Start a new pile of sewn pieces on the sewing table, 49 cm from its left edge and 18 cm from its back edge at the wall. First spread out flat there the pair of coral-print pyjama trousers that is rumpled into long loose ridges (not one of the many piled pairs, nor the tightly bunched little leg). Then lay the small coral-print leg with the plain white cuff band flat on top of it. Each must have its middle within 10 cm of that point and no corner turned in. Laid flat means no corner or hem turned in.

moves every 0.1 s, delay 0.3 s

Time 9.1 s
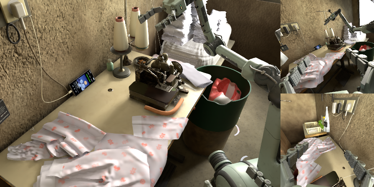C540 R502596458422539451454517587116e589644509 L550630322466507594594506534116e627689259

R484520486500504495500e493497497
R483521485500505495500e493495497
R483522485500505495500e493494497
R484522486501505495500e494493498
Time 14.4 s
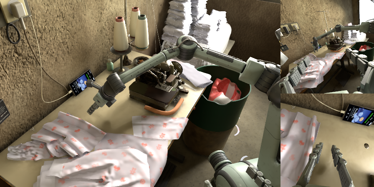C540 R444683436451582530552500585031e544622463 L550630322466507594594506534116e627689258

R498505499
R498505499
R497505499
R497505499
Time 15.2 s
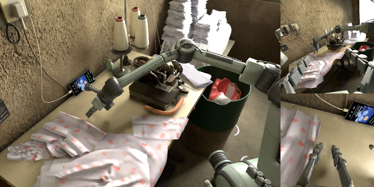C540 R442688435451582530552500585031e543625461 L550630322466507594594506534116e627689258

R498505500
R499505500
R500505500
R501505500
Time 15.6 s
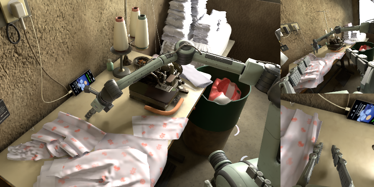C540 R441690435451582530552500585031e542626460 L550630322466507594594506534116e627689258

R500506500
R500507500
R500500500
hold
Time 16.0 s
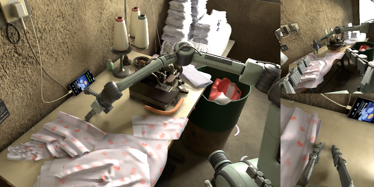C540 R441692435450582530552500586031e542627460 L550630322466507594594506534116e627689258

hold
hold
hold
hold
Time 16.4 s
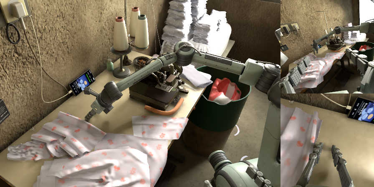C540 R441692435451582530552500586031e542627460 L550630322466507594594506534116e627689258

R499496497
R497492494
R495490491
R493492489
R491495486
R491498485
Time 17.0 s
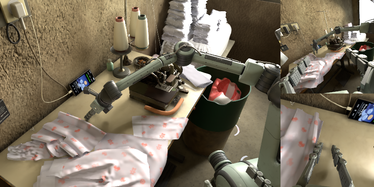C540 R440689433451582530552500586031e542626458 L550630322466507594594506534116e627689258

R492500486
R493502487
R494504491
R497506495
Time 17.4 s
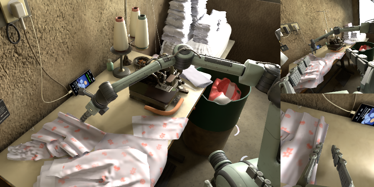C540 R436688427451582530552500585031e539627450 L550630322466507594594506534116e627689258

R499507499
R500506500
R501504501
hold
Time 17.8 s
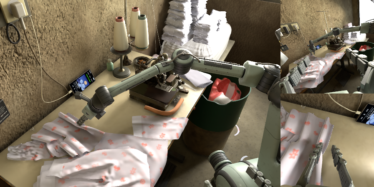C540 R434690424451582530552500585031e538628446 L550630322466507594594506534116e627689258

hold
hold
hold
hold
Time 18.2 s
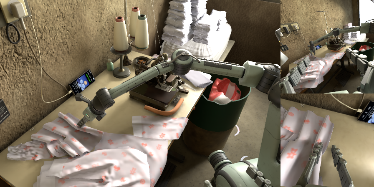C540 R434691424451582530552500586031e538629447 L550630322466507594594506534116e627689258

hold
R499501501
R498503501
R497505501
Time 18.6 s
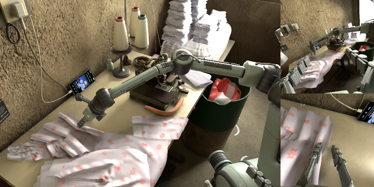C540 R434691424451582530552500586031e538629447 L550630322466507594594506534116e627689258

R497506501500500500468
hold
hold
hold
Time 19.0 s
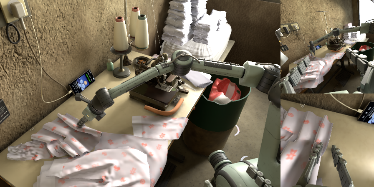C540 R433691424450582529552501585031e538630446 L550630322466507594594506534116e627689258

hold
hold
hold
hold
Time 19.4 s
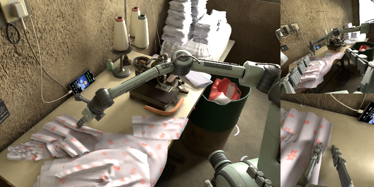C540 R433692424450581529552501586021e538630446 L550630322466507594594506534116e627689258

R500505502
R500506502
R499507502
hold
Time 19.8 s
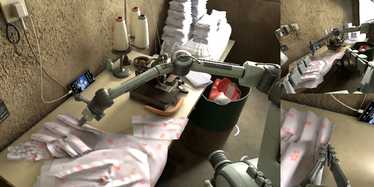C540 R433692424450581529552501586002e538630446 L550630322466507594594506534116e627689258

R500507502
hold
R500508502
hold
hold
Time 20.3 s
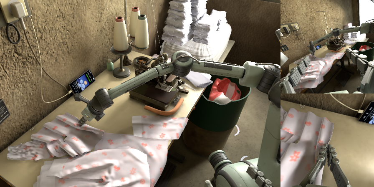C540 R433692424450581529552501586002e538630446 L550630322466507594594506534116e627689258

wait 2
R501505504502500498500
R502502506503500497500
R505495510505500496500
R507488513507501495500
R510483517507501494500
R512484521507500494500
R515489528506500495500
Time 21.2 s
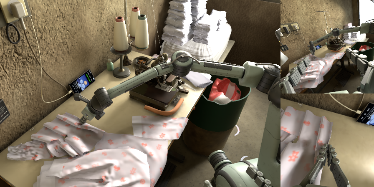C540 R434690428453582534552494585002e538628445 L550630322466507594594506534116e627689258

R517492531505500495500
R518495533504501496500
R518496533504501496500
R518499532503501496500
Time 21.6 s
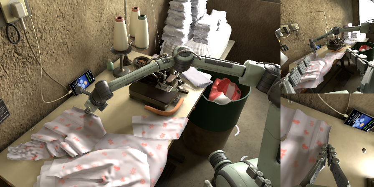C540 R440684438460581542551482584001e540624453 L550630322466507594594506534116e627689258

R516501530503500496500
R515505527503500496500
R513508523502501497500
R511510521502501498500
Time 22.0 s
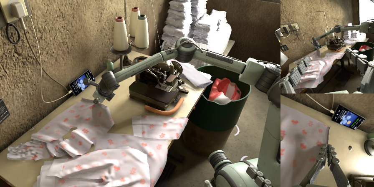C540 R448683452464581546550475583001e545622465 L550630322466507594594506534116e627689258

R511511519502500498500
R510511517502500498500
R508509514
R505507509501501499500
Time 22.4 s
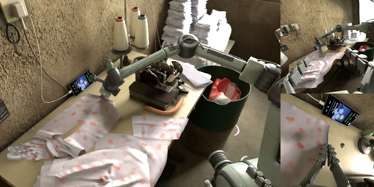C540 R454687462468581549550471582001e548623472 L550630322466507594594506534116e627689258

R503504506
R502502503500500499500
hold
hold
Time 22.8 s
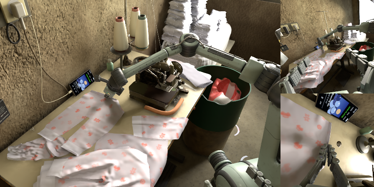C540 R457690467469581551550468581001e550624475 L550630322466507594594506534116e627689258

hold
hold
hold
R500500500500500500528
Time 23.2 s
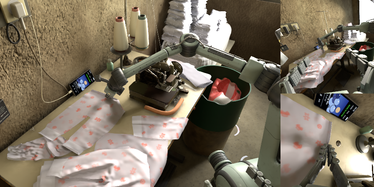C540 R457690468470581550549468581001e550624475 L550630322466507594594506534116e627689258

hold
hold
hold
hold
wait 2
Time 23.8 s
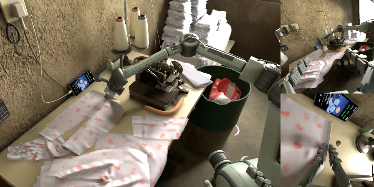C540 R457690468470581550549468581023e550624475 L550630322466507594594506534116e627689258

hold
R500500500
R500497500
R501493501
R502488501499501501500
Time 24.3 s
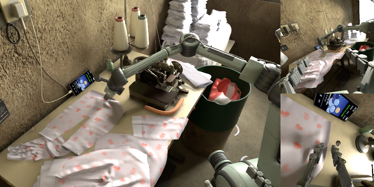C540 R457690468470581550549468581029e550624475 L550630322466507594594506534116e627689258

R505486500497502503500
R508487498494504504500
R512490496491507505500e511493514
R514491493489509507500
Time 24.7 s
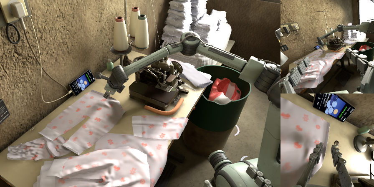C540 R458686468469581549551471581030e552623477 L550630322466507594594506534116e627689258

R515493493489509507500
R514495494489508506500
R511496495491507505500
R507497496494505503500
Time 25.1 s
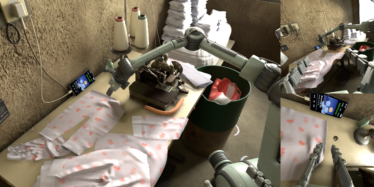C540 R464682465466585540562489577030e558621484 L550630322466507594594506534116e627689258

R504499498497503502500
hold
hold
hold
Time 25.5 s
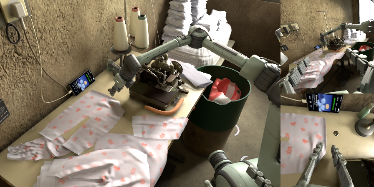C540 R468680464463586535569500573030e561622489 L550630322466507594594506534116e627689258

R502504498
R504509496
R506515494500500499500
R507518494
R505517495
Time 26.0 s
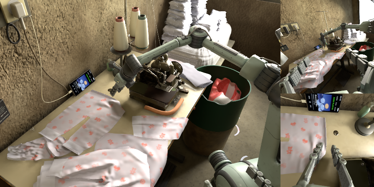C540 R468682463463586535569500573030e561622489 L550630322466507594594506534116e627689258

R503514497
R501510499499500500500
R501507500
hold
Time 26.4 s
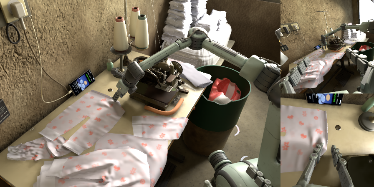C540 R471689461464587535569499573030e561624489 L550630322466507594594506534116e627689258

hold
hold
hold
R499501501
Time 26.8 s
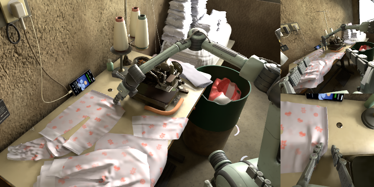C540 R471691460464587534569500573030e561625489 L550630322466507594594506534116e627689258

R498502501
R498504501
R499505502
R499505502500500500470
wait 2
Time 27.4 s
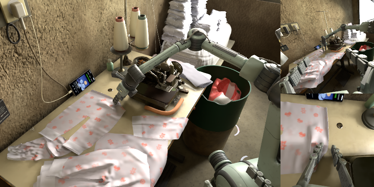C540 R470691461464587534569500573030e561625489 L550630322466507594594506534116e628689258

hold
hold
hold
R500504502
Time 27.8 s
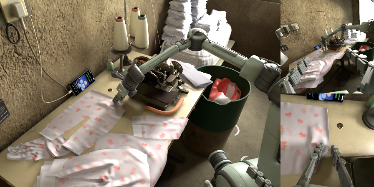C540 R470692461463587534568501573018e561625489 L550630322466507594594506534116e628689258

R500505502
hold
R500506502
hold
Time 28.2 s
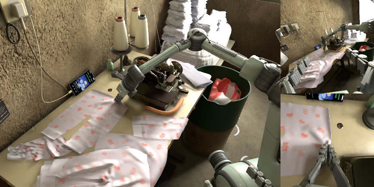C540 R470692461463587534569501573002e561625489 L550630322466507594594506534116e627689258

hold
R499507502
hold
R500507502
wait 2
R500503501502500498500
R500499501503500496500
R499490499506500494500
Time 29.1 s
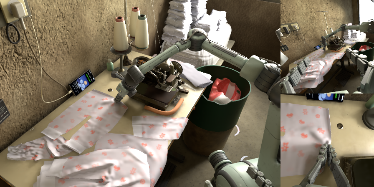C540 R470692461463587534569501573002e561626489 L550630322466507594594506534116e628689258

R498479497508500493500
R497472495510501491500
R497470495511501490500
R498472495511500491500
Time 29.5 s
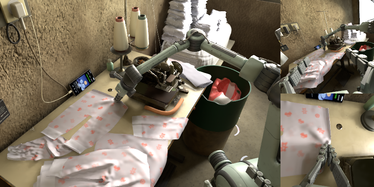C540 R469689461469587539568492573002e557623484 L550630322466507594594506534116e627689258

R498475495509500492500
R498482497506500494500
R499490498504500496500
R500496500
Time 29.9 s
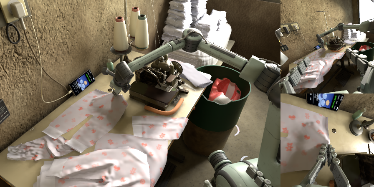C540 R468676459481583552566472570002e550618473 L550630322466507594594506534116e627689258

R500498500501500500500
R500500500
hold
hold
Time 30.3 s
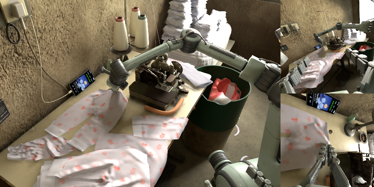C540 R468672458485581556564465568002e549617470 L550630322466507594594506534116e627689258

hold
hold
R500500500501499498500
R499499500502498497500
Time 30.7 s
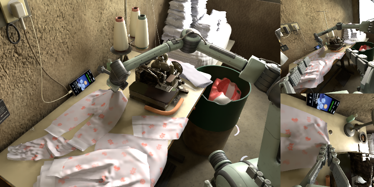C540 R468672458485581556564465568002e549617470 L550630322466507594594506534116e627689258

R499498499503498494500
R499497499504497491500
R498497498506495489500
R498497497507494488500
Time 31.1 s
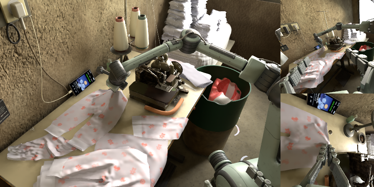C540 R468672458488581558561460568002e547616467 L550630322466507594594506534116e627689258

R498497497507495488500
R499497498506496490500
R499498499504497493500
R499498500502498496500
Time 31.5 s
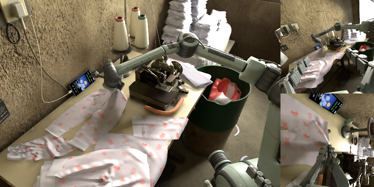C540 R467671457497576564547444568002e543617458 L550630322466507594594506534116e627689258

hold
hold
hold
hold
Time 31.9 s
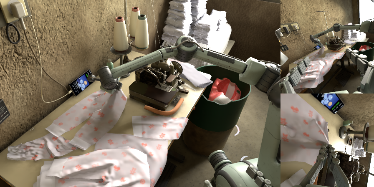C540 R466670457501574567541438567002e542617454 L550630322466507594594506534116e627689258

hold
R501501501500500501500
R503502502499501503500
R505504504497502505500
R506507506495503508500
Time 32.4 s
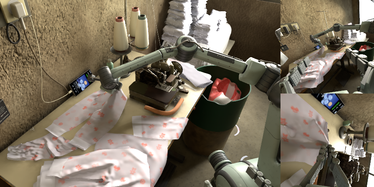C540 R466670457501574567541439567002e542617454 L550630322466507594594506534116e627689258

R507510508494505510500
R509512508494506512500
R509512507495505511500e513498525
R508510506496504509500e512500521
